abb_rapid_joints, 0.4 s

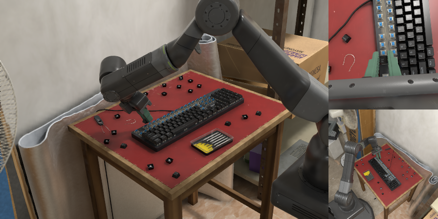R joints -35 54 65 -22 80 -44, 601 200 58, -3 -48 -88, -100 6 0, 16. Torso joints 323. Base. Camera -246 918 710, 63 -60 -49, -71 -71 -5
MoveAbsJ [-34.6,54.5,64.8,-22.2,80.0,-44.3], vmax, fine, tool0;
g_MoveTo 15.8;
Set_torso [322.8];
Set_base [0.0,0.0,0.0];

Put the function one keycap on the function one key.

MoveAbsJ [-35.0,54.3,65.3,-22.3,79.3,-44.5], vmax, fine, tool0;
g_MoveTo 13.3;
Set_base [-0.1,0.2,0.0];
